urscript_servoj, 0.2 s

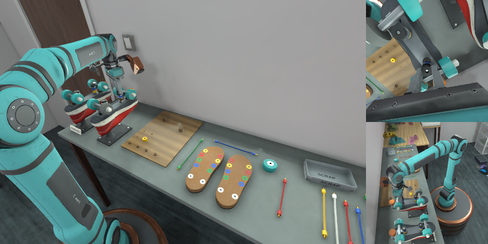R joints -19 -6 100 0 86 49, 567 171 1021, 0 -1 -100, 50 87 0, 24. Camera -88 -463 1413, 74 33 -59, 37 -93 -5
servoj([-0.3297, -0.1078, 1.7410, -0.0069, 1.5023, 0.8501])
rq_move(199)

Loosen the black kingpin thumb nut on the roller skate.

servoj([-0.3281, -0.1071, 1.7389, -0.0008, 1.5098, 0.2371])
rq_move(255)
